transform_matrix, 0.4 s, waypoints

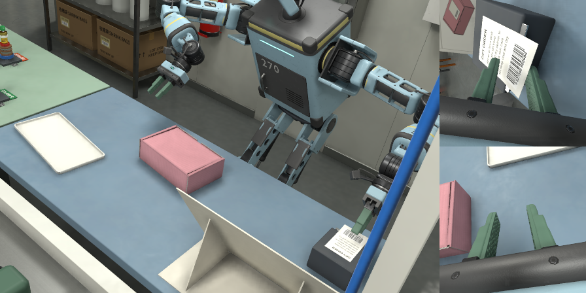R 589 -176 144, 82 1 -58, 1 -100 0, 36. L 522 659 91, 73 9 -67, -67 -7 -74, 34. Base. Camera 1489 985 933, -61 -56 -56, -72 68 12
right matrix: 0.578 0.015 0.816 0.589 0.007 -1.000 0.013 -0.176 0.816 -0.002 -0.578 0.144; gripper: 0.036
left matrix: 0.114 -0.669 0.734 0.522 -0.993 -0.075 0.087 0.659 -0.003 -0.739 -0.674 0.091; gripper: 0.034
base: 0.000 0.000 0.000

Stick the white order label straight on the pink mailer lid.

left matrix: 0.115 -0.667 0.736 0.521 -0.993 -0.074 0.088 0.659 -0.004 -0.741 -0.671 0.099
